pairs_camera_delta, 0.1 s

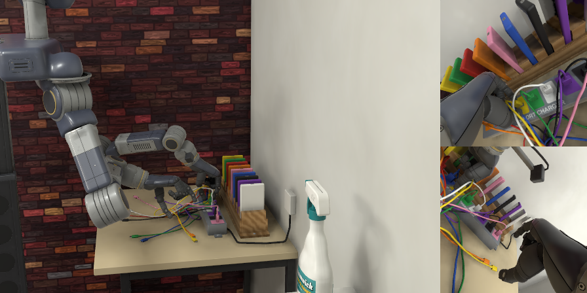R -117 182 1787, 52 85 8, 83 -53 17, 50, tips 15 3 124, 15 91 125, 6 44 74, -10 40 66, -21 39 60. L -38 169 1998, -1 96 27, -96 6 -26, 8, tips 15 -31 124, 15 -63 125, 6 -44 74, -10 -41 66, -21 -39 59. Base. Camera 739, -1 -97 -26

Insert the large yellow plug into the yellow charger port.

R: position x=+0 y=+0 z=+0 grip=+1 thumb thumb_x=+0 thumb_y=+0 thumb_z=+0 index index_x=+0 index_y=-1 index_z=+0 middle middle_x=+0 middle_y=+0 middle_z=-1 ring ring_x=+0 ring_y=+0 ring_z=+0 little little_x=+0 little_y=+0 little_z=+0 | L: position x=+1 y=-6 z=-4 rotation rx=+4.9 ry=+1.4 rz=+2.2 grip=+1 thumb thumb_x=+0 thumb_y=+0 thumb_z=+0 index index_x=-1 index_y=-1 index_z=+0 middle middle_x=+0 middle_y=+0 middle_z=+0 ring ring_x=+0 ring_y=+0 ring_z=+0 little little_x=+0 little_y=-1 little_z=-1 | base forward=+0 left=+0 turn_left=+0.0
